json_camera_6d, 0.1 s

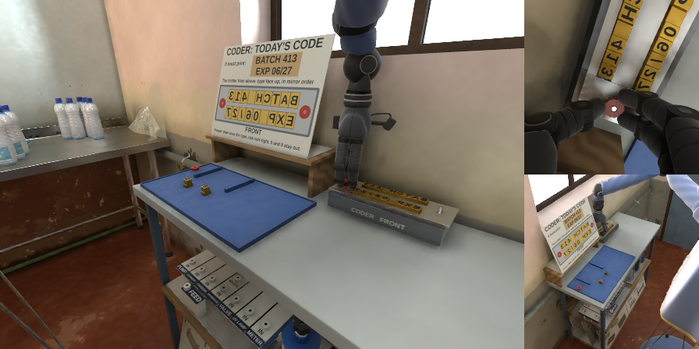R 219 8 662, 2 93 37, -46 34 -82, 14, tips 0 -19 176, 15 16 177, -15 18 177. Base. Camera 320, -2 -93 -36
{"arm": {"position": [0.219, 0.008, 0.662], "rotation": [0.888, 0.158, -0.431, -0.459, 0.337, -0.822], "gripper": 0.014, "thumb": [0.000, -0.019, 0.176], "index": [0.015, 0.016, 0.177], "middle": [-0.015, 0.018, 0.177]}, "base": [0.000, 0.000, 0.000]}

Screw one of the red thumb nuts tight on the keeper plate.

{"arm": {"position": [0.220, 0.009, 0.662], "rotation": [0.625, 0.280, -0.729, -0.781, 0.245, -0.575], "gripper": 0.000, "thumb": [0.000, -0.007, 0.171], "index": [0.015, 0.008, 0.174], "middle": [-0.015, 0.009, 0.174]}, "base": [0.000, 0.000, 0.000]}
